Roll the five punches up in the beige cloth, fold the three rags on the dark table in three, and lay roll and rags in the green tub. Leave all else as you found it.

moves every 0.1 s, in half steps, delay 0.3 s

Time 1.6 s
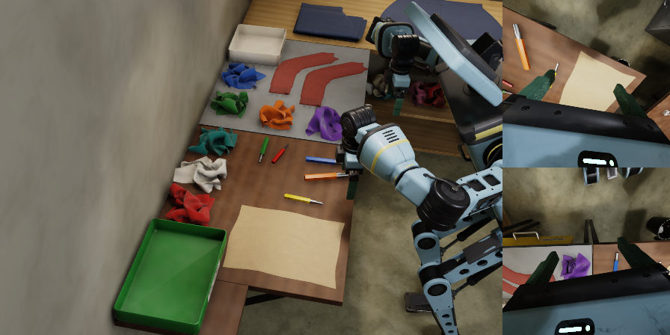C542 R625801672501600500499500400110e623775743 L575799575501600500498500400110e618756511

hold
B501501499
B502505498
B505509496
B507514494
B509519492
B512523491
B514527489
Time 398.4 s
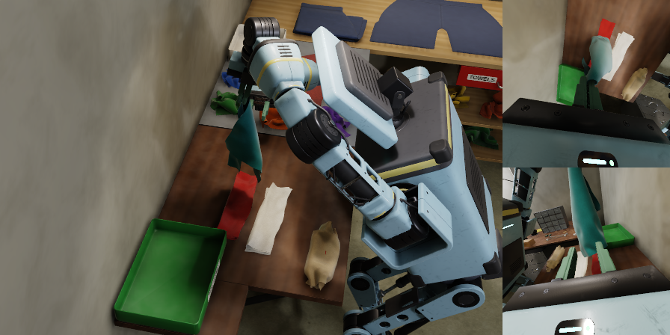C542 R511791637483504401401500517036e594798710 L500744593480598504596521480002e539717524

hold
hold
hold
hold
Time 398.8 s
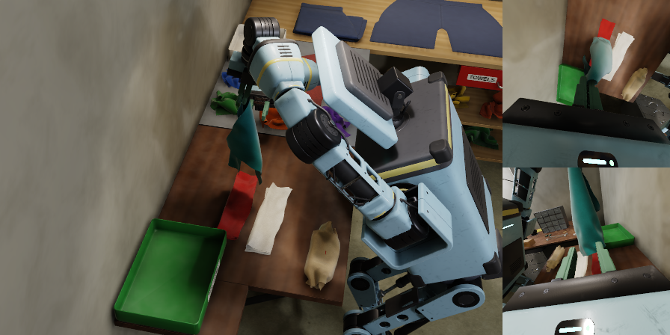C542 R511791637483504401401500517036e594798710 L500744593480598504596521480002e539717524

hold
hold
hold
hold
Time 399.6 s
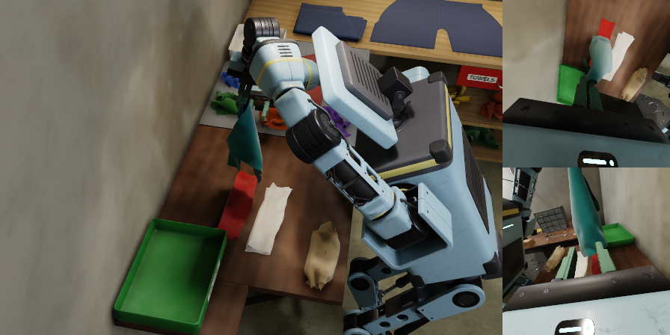C542 R511791637483504401401500517036e594798710 L500744593480598504596521480002e539717524

hold
hold
hold
hold
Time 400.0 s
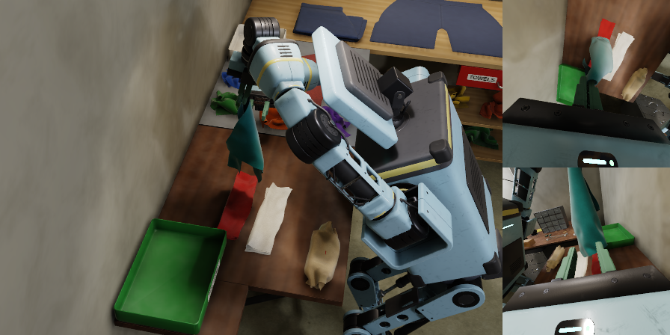C542 R511791637483504401401500517036e594798710 L500744593480598504596521480002e539717524

hold
hold
hold
hold
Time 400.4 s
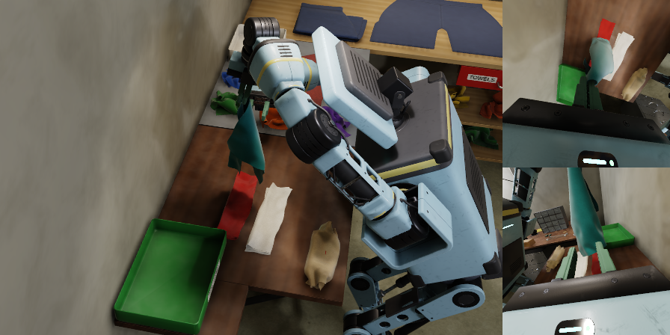C542 R511791637483504401401500517036e594798710 L500744593480598504596521480002e539717524

hold
hold
hold
hold
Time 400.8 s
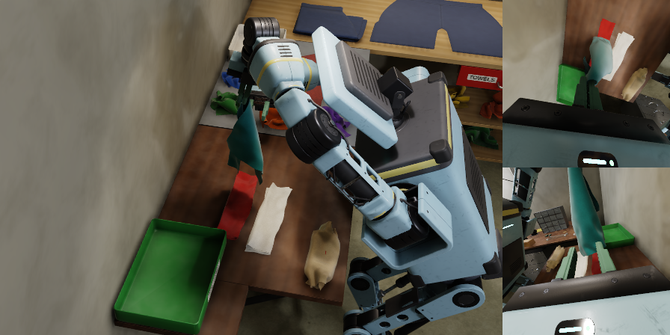C542 R511791637483504401401500517036e594798710 L500744593480598504596521480002e539717524

hold
hold
hold
hold
hold
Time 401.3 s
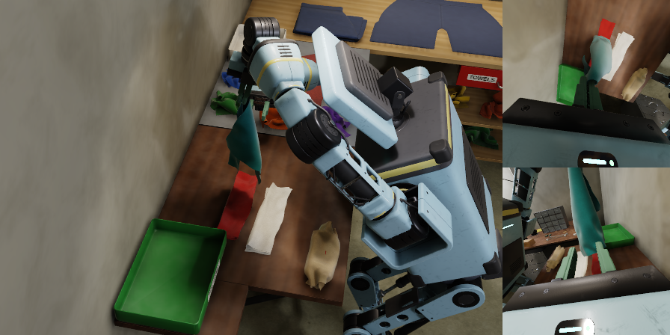C542 R511791637483504401401500517036e594798710 L500744593480598504596521480002e539717524

hold
hold
hold
hold
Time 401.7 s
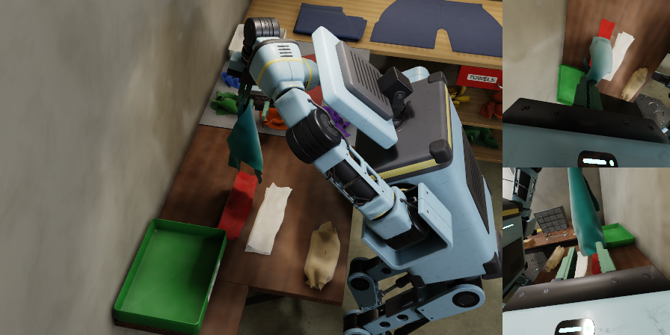C542 R511791637483504401401500517036e594798710 L500744593480598504596521480002e539717524

hold
hold
L500500500502492499500
L501500502503482498500
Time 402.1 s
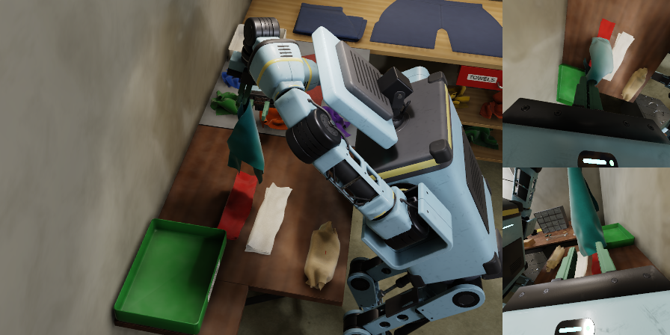C542 R511791637483504401401500517036e594798710 L500744593480598504596521480002e539717524

L501500502507474496500
L501500502509468495500
L503500501509466492500
L503500501509464492500
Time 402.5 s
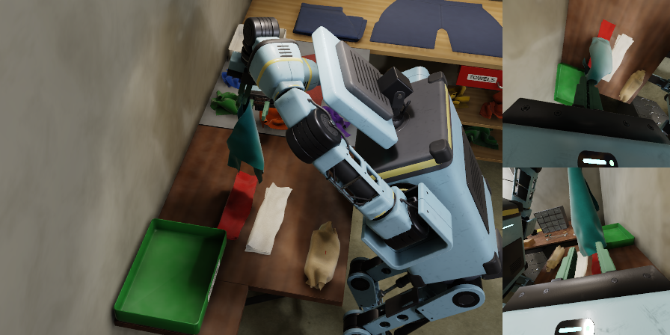C542 R511791637483504401401500517036e594798710 L500744593481598504597520487002e539717524

L501500502509464492500
L501500502509466492500
L503502501510466489500
L503502501510464489500
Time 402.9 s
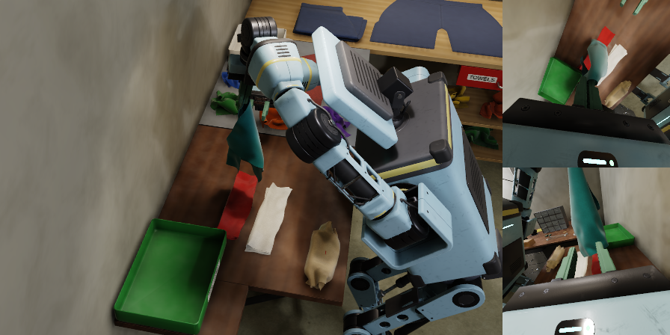C542 R511791637483504401401500517036e594798710 L501744594485599506598514516002e539717524

L501500502509466488500
L501500502509466488500
L503502501509466488500
L503502501509466488500e502496496
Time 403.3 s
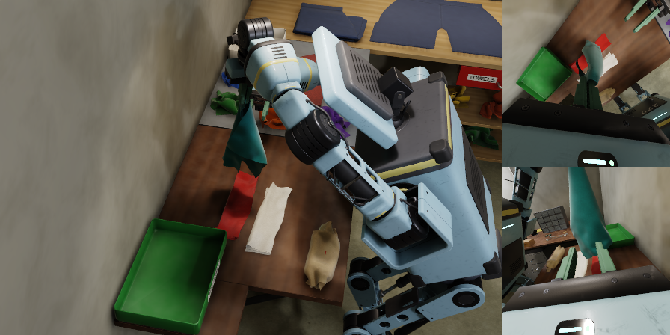C542 R511791637483504401401500517036e594798710 L501744594490599510591505541002e538717523

L503500501508466486500
L504498502508468486500
L501500502508468486500
L500502500507468484500
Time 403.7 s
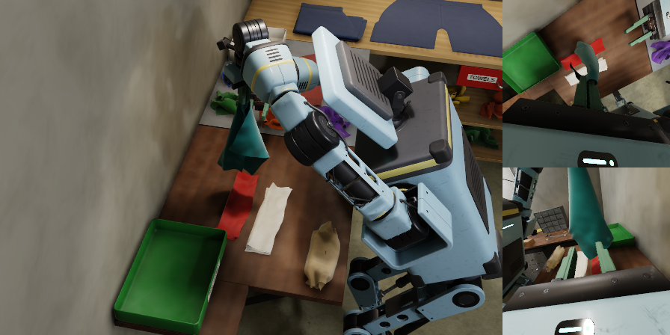C542 R511791637483504401401500517036e594798710 L501744594496599514579495561002e538717522

L501502502507466484500e483516491
L501500502508466482500
L503500501508468482500
L503500501506470483500
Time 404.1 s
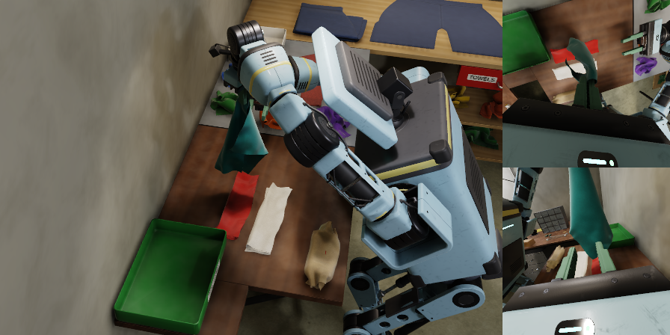C542 R511791637483504401401500517036e594799710 L502744594502598519561483577002e538718521

L503502501505470481500
L501502502505468481500
L501502502505468481500
L503500501504470479500
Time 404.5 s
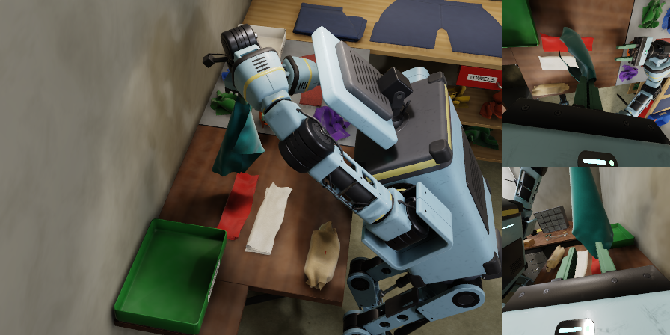C542 R511791637483504401401500517036e594798710 L502744595509596526538473588002e535720519

L503500501505470476500
L501500502505470476500
L501500502503472477500
L503500501503472477500
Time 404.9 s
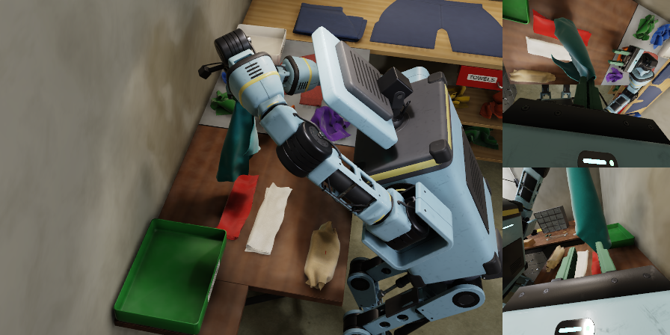C542 R511791637483504401401500517036e594798710 L503744595517593532512466593002e534722518

L504502502502472476500
L503502501502472476500
L501500502502474476500
L501500502503474473500
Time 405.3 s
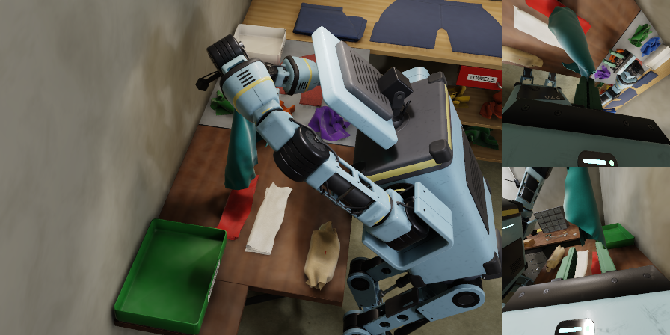C542 R511791637483504401401500517036e594798710 L503744595525589539486463592002e532723515

L501502502502474471500e497504490
L502502499500474472500
L503498501501476474500
L503500501500476472500
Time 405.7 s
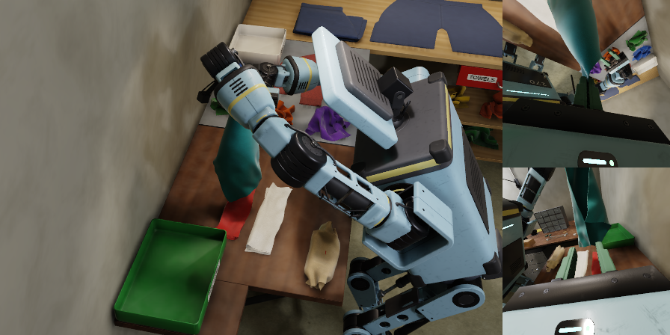C542 R511791637483504401401500517036e594798710 L504745596533582546461467586002e530726513

L501502502499478470500
L501502502499478470500
L501500502498482473500
L503500501499484478500
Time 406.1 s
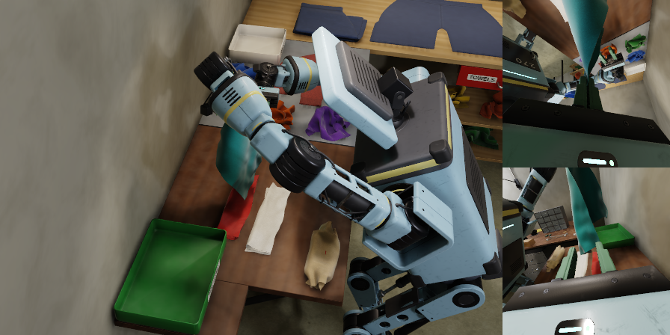C542 R511791637483504401401500517036e594799710 L504745596540575553440478577002e530727510

L501500502499488482500
L500500500499492487500
hold
hold
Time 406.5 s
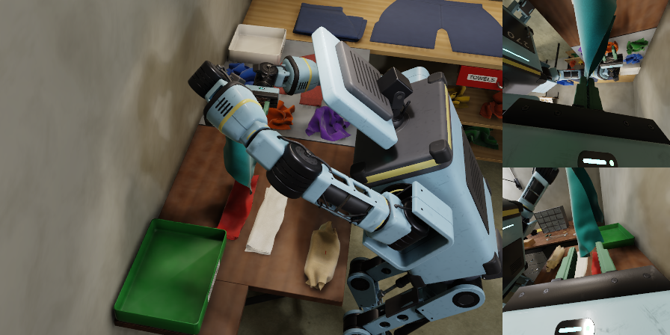C542 R511791637483504401401500517036e594799710 L504745596546567558427492568002e528729508

hold
hold
hold
hold
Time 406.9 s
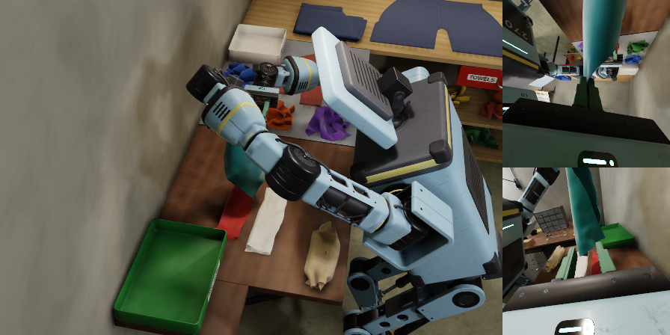C542 R511791637483504401401500517036e594799710 L504745596548564560424496565002e528730507

hold
hold
hold
hold
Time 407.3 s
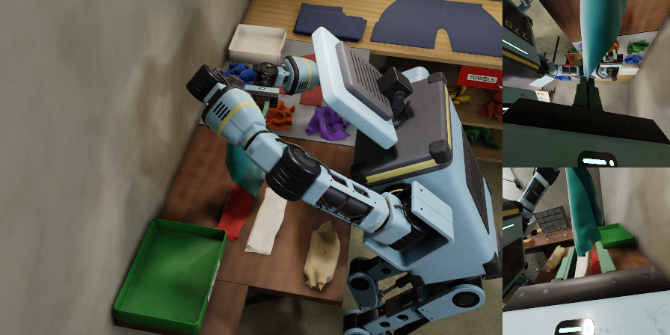C542 R511791637483504401401500517036e594799710 L504745596548564560424496565002e528730507

hold
hold
hold
hold
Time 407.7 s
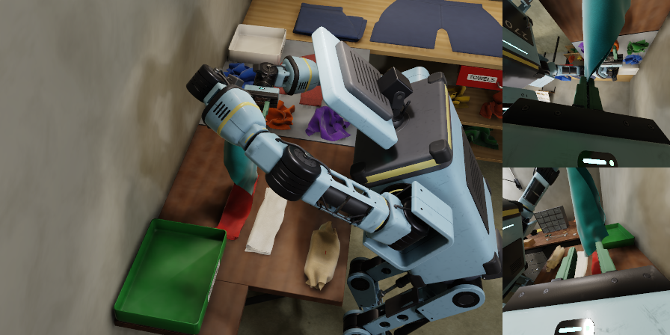C542 R511791637483504401401500517036e594799710 L504745596548564560424496565002e528730507

hold
hold
hold
hold
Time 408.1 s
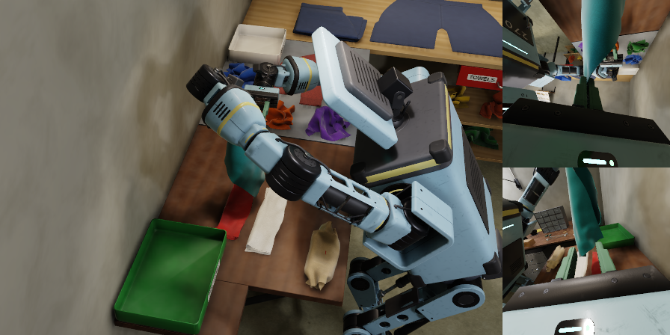C542 R511791637483504401401500517036e594799710 L504745596548564560424496565002e528730507

hold
hold
hold
hold
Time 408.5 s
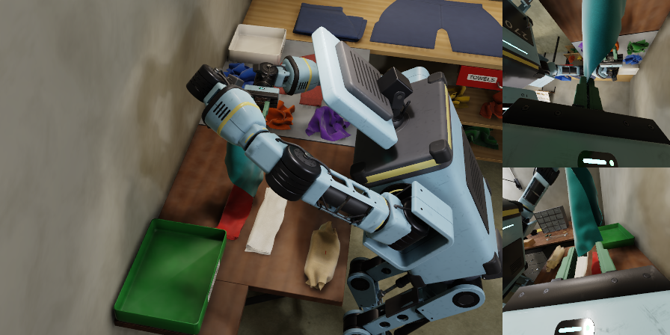C542 R511791637483504401401500517036e594799710 L504745596548564560424496565002e528730507

hold
hold
hold
hold
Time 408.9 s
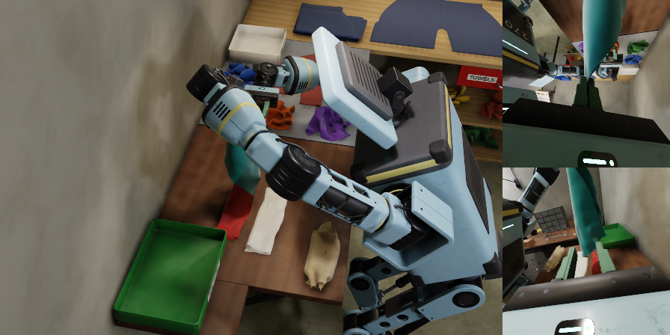C542 R511791637483504401401500517036e594799710 L504745596548564560424496565002e528730507

hold
hold
hold
hold
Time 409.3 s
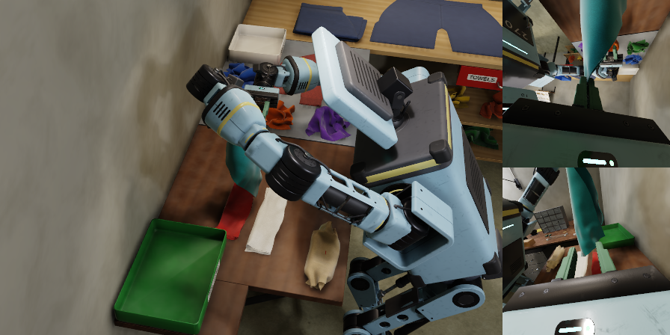C542 R511791637483504401401500517036e594799710 L504745596548564560424496565002e528730507

hold
hold
hold
hold
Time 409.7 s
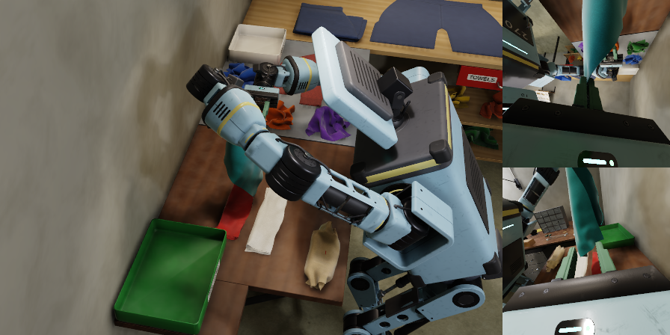C542 R511791637483504401401500517036e594799710 L504745596548564560424496565002e528730507

hold
hold
hold
hold
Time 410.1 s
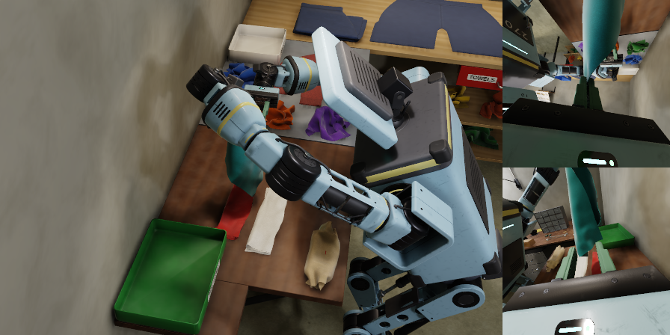C542 R511791637483504401401500517036e594799710 L504745596548564560424496565002e528730507

hold
hold
hold
hold
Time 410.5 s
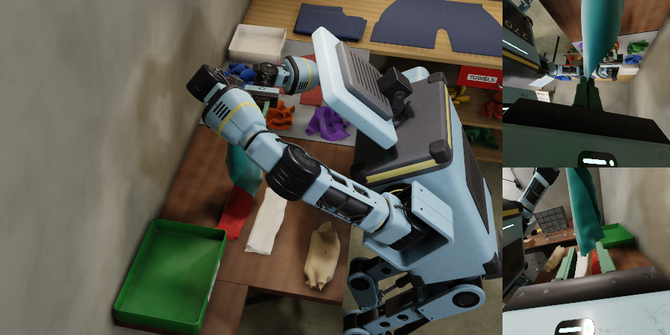C542 R511791637483504401401500517036e594799710 L504745596548564560424496565002e528730507

hold
hold
L502500499504500502500
L503500498506500506500
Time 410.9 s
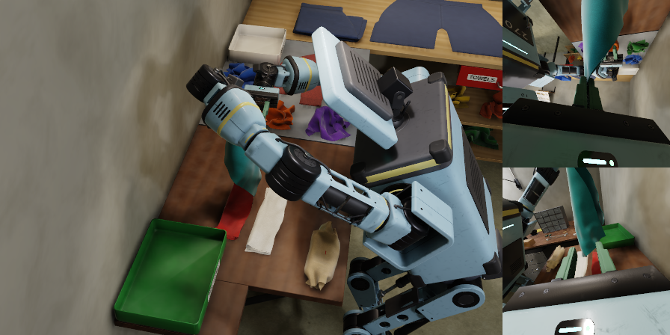C542 R511791637483504401401500517036e594799710 L504745596548564560424496565002e528730507

L505500497508498509500
L507500496509498511500
L507500496510500513500
L505500497510500513500
